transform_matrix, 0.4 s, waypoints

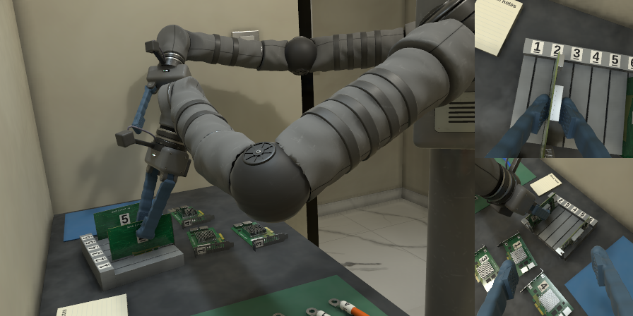R 636 172 230, -15 67 -72, 97 24 2, 93. L 559 373 68, 25 34 -91, 81 -59 0, 11. Camera 74 974 376, 41 -88 -24, -91 -40 -8
right matrix: -0.187 0.970 -0.153 0.636 0.699 0.241 0.673 0.172 0.690 0.018 -0.724 0.230; gripper: 0.093
left matrix: 0.535 0.806 0.252 0.559 0.730 -0.592 0.342 0.373 0.425 0.001 -0.905 0.068; gripper: 0.011

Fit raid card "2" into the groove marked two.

right matrix: -0.187 0.970 -0.153 0.636 0.699 0.241 0.673 0.172 0.690 0.019 -0.724 0.230
left matrix: 0.535 0.806 0.252 0.559 0.730 -0.592 0.342 0.373 0.425 0.001 -0.905 0.063; gripper: 0.000
